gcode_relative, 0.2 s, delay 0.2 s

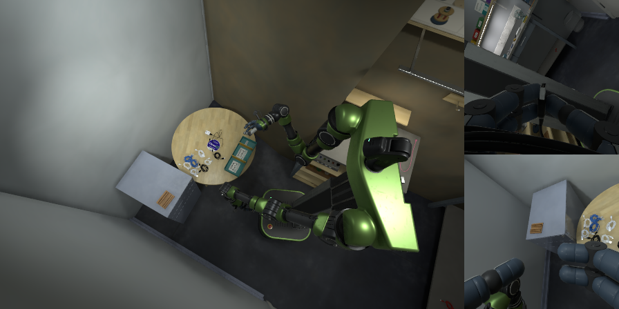R 495 -298 795, 79 21 -57, -16 -83 -53, 30, tips 0 -24 129, 12 23 131, -12 23 131. L 386 92 460, -93 28 -24, 33 33 -89, 1, tips 0 11 144, 12 -7 146, -12 -8 146. Base. Camera 517 309 1984, 3 -36 -93, -99 -10 1

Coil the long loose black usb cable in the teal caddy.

T1 G91 G1 X0.0 Y0.3 Z0.1 A0.0 B0.0 C0.0 S30.1
T2 G91 G1 X6.4 Y-14.0 Z12.9 A-6.8 B5.3 C20.2 S0.0
